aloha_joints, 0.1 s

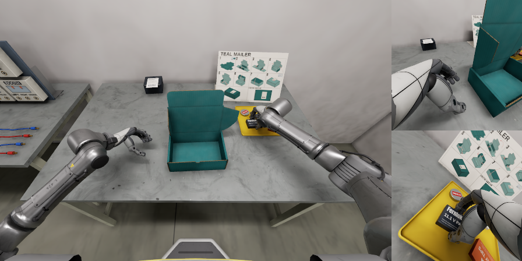R joints 37 43 -43 79 35 -52 36, 751 -339 20, 1 -1 -100, 100 7 1, 51, tips 13 16 134, 25 83 135, 7 83 135, -11 44 65. L joints 4 46 -20 127 46 -57 51, 529 221 105, -4 -57 -82, -100 6 0, 60, tips 12 -13 134, 25 -89 136, 6 -89 135, -12 -89 131. Torso joints 794. Base. Head 0 49. Camera 133 0 669, 65 0 -76, 0 -100 0
[0.078, 0.811, -0.351, 2.223, 0.801, -0.993, 0.887, 0.58, 0.012, -0.013, 0.134, 0.025, -0.089, 0.136, 0.006, -0.089, 0.135, -0.012, -0.089, 0.131, 0.643, 0.750, -0.755, 1.380, 0.613, -0.910, 0.622, 0.49, 0.013, 0.016, 0.134, 0.025, 0.083, 0.135, 0.007, 0.083, 0.135, -0.011, 0.044, 0.065, 0.794, 0.000, 0.000, 0.000, 0.000, 0.856]

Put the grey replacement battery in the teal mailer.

[0.079, 0.811, -0.351, 2.223, 0.801, -0.993, 0.887, 0.58, 0.013, -0.013, 0.134, 0.025, -0.089, 0.136, 0.006, -0.089, 0.136, -0.012, -0.089, 0.131, 0.643, 0.751, -0.755, 1.382, 0.613, -0.912, 0.623, 0.35, 0.014, 0.034, 0.131, 0.024, 0.073, 0.134, 0.007, 0.074, 0.133, -0.011, 0.045, 0.062, 0.794, 0.000, 0.000, 0.000, 0.002, 0.856]
